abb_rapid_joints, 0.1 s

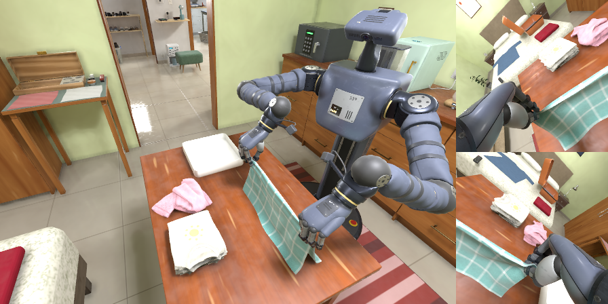R joints 85 21 -78 96 -130 98 -99, 592 -51 159, -1 -1 -100, 97 -24 -1, 0, tips 17 34 123, 21 47 125, 4 43 123, -12 47 122, -28 49 109. L joints 63 36 -36 82 52 -84 11, 667 262 160, -1 0 -100, -97 24 1, 0, tips 15 -39 125, 22 -49 125, 4 -48 126, -12 -46 122, -28 -49 110. Torso joints 572. Base. Camera 1032 408 679, -47 -65 -60, -80 59 0
T_ROB_R: MoveAbsJ [85.4,21.1,-77.8,95.6,-130.3,97.8,-98.6], vmax, fine, tool0;
T_ROB_R: g_MoveTo 0.0;
T_ROB_R: Set_thumb [16.7,34.4,122.9];
T_ROB_R: Set_index [21.3,47.1,124.6];
T_ROB_R: Set_middle [4.1,43.2,123.4];
T_ROB_R: Set_ring [-12.4,47.1,122.1];
T_ROB_R: Set_little [-27.6,49.2,108.7];
T_ROB_L: MoveAbsJ [62.9,36.3,-36.4,82.4,51.8,-84.4,11.5], vmax, fine, tool0;
T_ROB_L: g_MoveTo 0.0;
T_ROB_L: Set_thumb [14.8,-38.6,124.9];
T_ROB_L: Set_index [21.8,-49.1,125.3];
T_ROB_L: Set_middle [3.9,-48.3,125.7];
T_ROB_L: Set_ring [-12.4,-46.4,121.9];
T_ROB_L: Set_little [-27.9,-48.8,109.6];
Set_torso [572.4];
Set_base [0.0,0.0,0.0];

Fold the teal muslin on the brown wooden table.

T_ROB_R: MoveAbsJ [86.6,22.8,-77.1,94.2,-129.2,96.8,-101.5], vmax, fine, tool0;
T_ROB_R: Set_thumb [19.1,65.5,108.0];
T_ROB_R: Set_index [18.2,27.7,114.1];
T_ROB_R: Set_middle [5.2,37.1,119.7];
T_ROB_R: Set_ring [-12.4,47.9,122.0];
T_ROB_L: MoveAbsJ [65.8,33.4,-37.4,79.4,50.6,-85.1,11.7], vmax, fine, tool0;
T_ROB_L: Set_thumb [20.0,-76.7,104.5];
T_ROB_L: Set_index [18.8,-28.2,114.3];
T_ROB_L: Set_middle [5.1,-36.9,119.0];
